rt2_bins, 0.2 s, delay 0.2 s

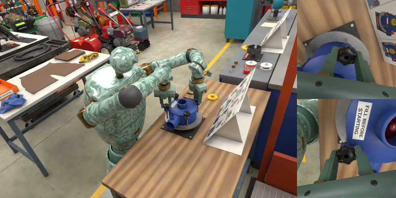R 344 87 1004, 0 0 -100, 94 35 0, 32. L 477 212 1003, 0 0 -100, 82 -57 0, 32. Base. Camera 879 -692 1717, -53 63 -57, 81 57 -13

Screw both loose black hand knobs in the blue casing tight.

0 128 128 128 127 127 39 255 128 128 128 128 128 39 255 128 128 128
